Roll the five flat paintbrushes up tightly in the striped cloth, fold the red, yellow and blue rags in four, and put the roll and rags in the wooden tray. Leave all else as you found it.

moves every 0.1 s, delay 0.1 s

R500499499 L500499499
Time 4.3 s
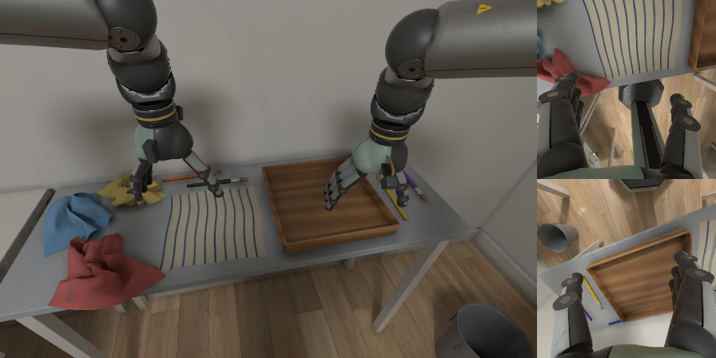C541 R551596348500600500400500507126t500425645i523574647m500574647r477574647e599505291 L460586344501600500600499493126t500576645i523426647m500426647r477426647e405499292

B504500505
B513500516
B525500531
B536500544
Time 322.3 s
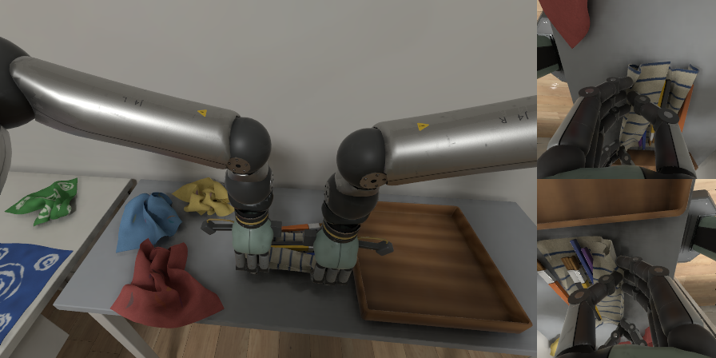C541 R531627322498600500492500400000t500486644i523496645m500502648r477498645e598523303 L496626329502600500508500600000t500510645i523500645m500493648r477501645e428526319

R499501490 L499501494
R499501492e498498500
R499500495 L499500497
hold
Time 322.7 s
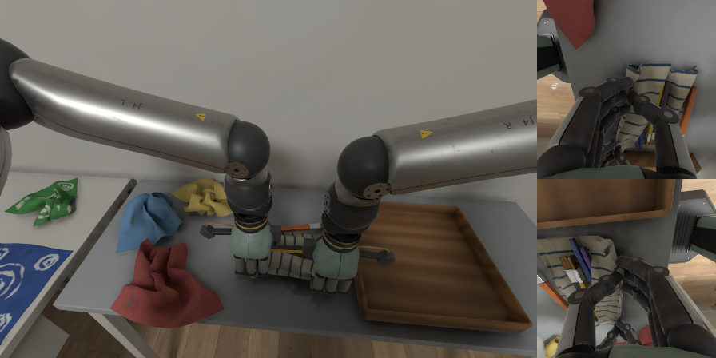C541 R531628318498600500492500400000t500486644i523496645m500502648r477498645e598523303 L496627328502600500508500600000t500509645i523500645m500493648r477501645e427526319

hold
hold
hold
R500500497 L500499498
R500500496 L500499497
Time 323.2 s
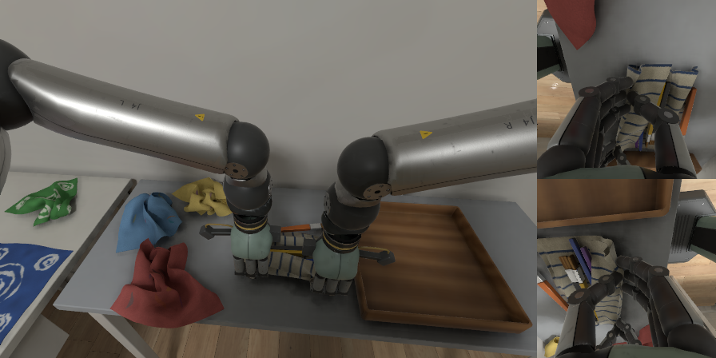C541 R531628318498600500492500400000t500486644i523496645m500502648r477498645e598523303 L496627327502600500508500600000t500509645i523500645m500493648r477501645e427526319

R500499494 L500500495
R499499492 L499500494
R499498492 L499499492
R500496494 L499499492
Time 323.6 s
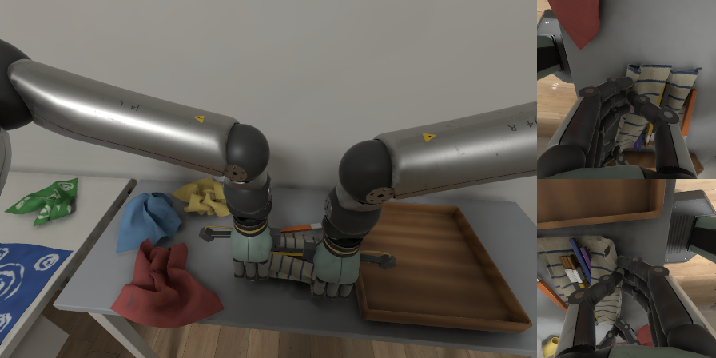C541 R530628316498600500492500400000t500486644i523496645m500502648r477498645e598523302 L496627326502600500508500600000t500509645i523500645m500493648r477501645e427526319

R501494500 L499499492
R501493505 L500499492
R500495508 L500497494
R500498509 L500496496
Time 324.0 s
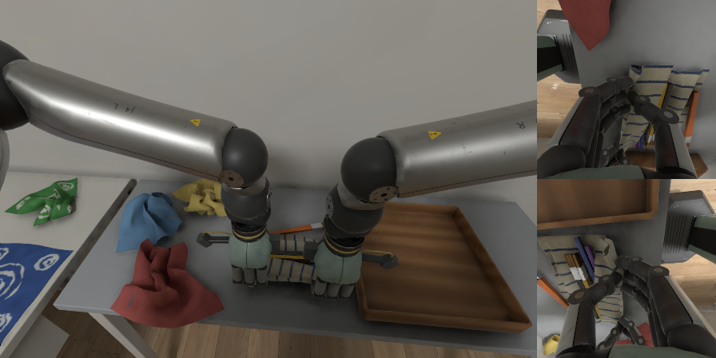C541 R531626316498600500492500400000t500486644i523496645m500502648r477498645e599522302 L495627323502600500508500600000t500509645i523500645m500493648r477501645e427526319

R501503508 L500499499
R501506507 L500503502
R501506506 L500504503
R500505505 L500504503
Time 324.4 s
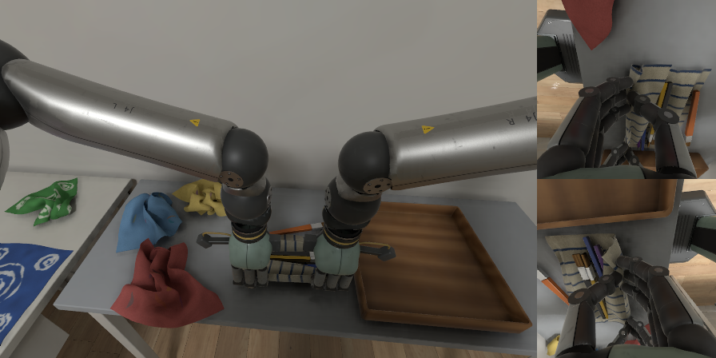C541 R531627320498600500492500400000t500486644i523496645m500502648r477498645e598523303 L496627323502600500508500600000t500509645i523500645m500493648r477501645e427526319

R500504504 L500503501
R500502502 L500501500
hold
hold
